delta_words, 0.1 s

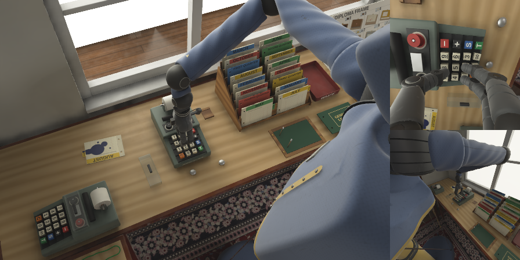R -13 1243 769, 0 100 0, 41 0 -91, 25, tips 0 -25 177, 15 23 178, -15 23 178. Base. Camera 1357, 3 84 54, 100 -3 0

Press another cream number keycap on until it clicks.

R left 17 down 1 near 8 tipaway 0 open 1t500500500i500500500m500500500 B500500500
